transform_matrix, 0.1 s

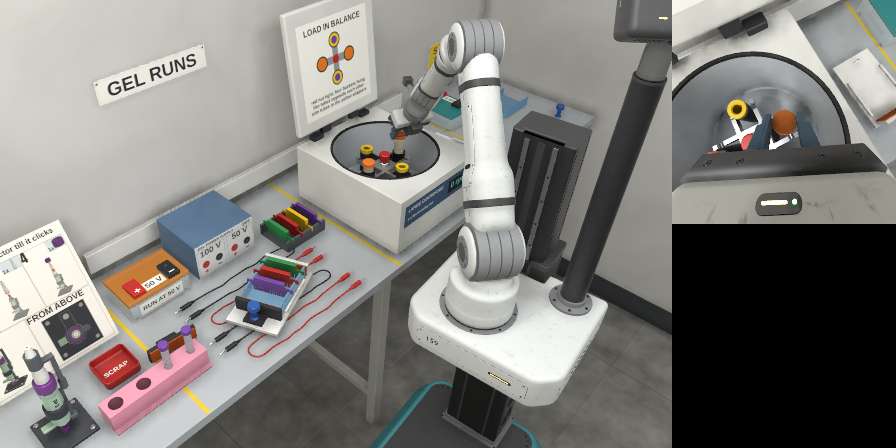R -363 -487 206, -27 -48 -83, -88 48 1, 34. Base. Camera 961 316 1117, -61 -48 -63, -62 78 0
matrix: -0.396 -0.877 -0.274 -0.363 -0.731 0.481 -0.483 -0.487 0.556 0.009 -0.831 0.206; gripper: 0.034
base: 0.000 0.000 0.000

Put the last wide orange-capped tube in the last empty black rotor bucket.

matrix: -0.402 -0.872 -0.278 -0.363 -0.728 0.489 -0.481 -0.486 0.556 0.009 -0.831 0.182; gripper: 0.031
